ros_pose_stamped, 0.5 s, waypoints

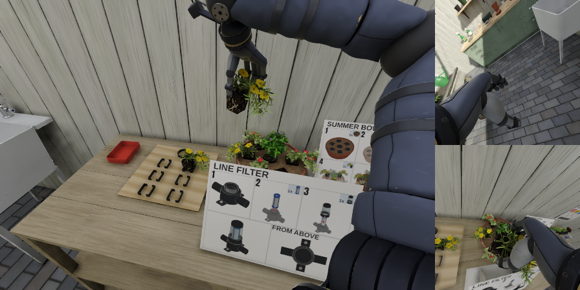R 517 -365 459, 9 5 -99, 25 -97 -3, 57, tips 14 9 124, 21 83 125, 4 80 125, -12 79 122, -27 81 109. L 370 640 355, 2 -2 -100, -63 -78 1, 85, tips 15 3 124, 21 -97 125, 4 -97 125, -13 -97 122, -28 -97 106. Base. Head -32 37. Camera 123 -46 647, 67 -42 -61, -53 -85 0
right_pose: {position: {x: 0.5173, y: -0.3646, z: 0.4589}, orientation: {x: -0.991, y: -0.124, z: -0.047, w: 0.021}}
right_gripper: {position: 0.0568}
right_thumb: {thumb_x: 0.0144, thumb_y: 0.0093, thumb_z: 0.1243}
right_index: {index_x: 0.0212, index_y: 0.0827, index_z: 0.1248}
right_middle: {middle_x: 0.0038, middle_y: 0.0796, middle_z: 0.1246}
right_ring: {ring_x: -0.0122, ring_y: 0.0790, ring_z: 0.1216}
right_little: {little_x: -0.0273, little_y: 0.0809, little_z: 0.1092}
left_pose: {position: {x: 0.3704, y: 0.6402, z: 0.3548}, orientation: {x: 0.943, y: -0.334, z: 0.013, w: 0.008}}
left_gripper: {position: 0.0853}
left_thumb: {thumb_x: 0.0147, thumb_y: 0.0034, thumb_z: 0.1240}
left_index: {index_x: 0.0207, index_y: -0.0967, index_z: 0.1252}
left_middle: {middle_x: 0.0039, middle_y: -0.0972, middle_z: 0.1251}
left_ring: {ring_x: -0.0129, ring_y: -0.0975, ring_z: 0.1219}
left_little: {little_x: -0.0276, little_y: -0.0968, little_z: 0.1062}
base: {forward: 0.0000, left: 0.0000, turn_left: 0.000}
head: {pan: -0.564, tilt: 0.652}

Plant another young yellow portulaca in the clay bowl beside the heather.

right_pose: {position: {x: 0.4644, y: -0.4680, z: 0.4266}, orientation: {x: -0.997, y: -0.038, z: -0.058, w: 0.019}}
right_gripper: {position: 0.0417}
right_thumb: {thumb_x: 0.0149, thumb_y: 0.0283, thumb_z: 0.1223}
right_index: {index_x: 0.0203, index_y: 0.0733, index_z: 0.1251}
right_middle: {middle_x: 0.0038, middle_y: 0.0775, middle_z: 0.1243}
right_ring: {ring_x: -0.0118, ring_y: 0.0759, ring_z: 0.1213}
right_little: {little_x: -0.0272, little_y: 0.0791, little_z: 0.1092}
left_pose: {position: {x: 0.3705, y: 0.6404, z: 0.3548}, orientation: {x: 0.943, y: -0.334, z: 0.013, w: 0.008}}
left_gripper: {position: 0.0849}
left_thumb: {thumb_x: 0.0148, thumb_y: 0.0033, thumb_z: 0.1240}
left_index: {index_x: 0.0206, index_y: -0.0968, index_z: 0.1251}
left_middle: {middle_x: 0.0040, middle_y: -0.0973, middle_z: 0.1251}
left_ring: {ring_x: -0.0130, ring_y: -0.0977, ring_z: 0.1218}
left_little: {little_x: -0.0282, little_y: -0.0983, little_z: 0.1061}
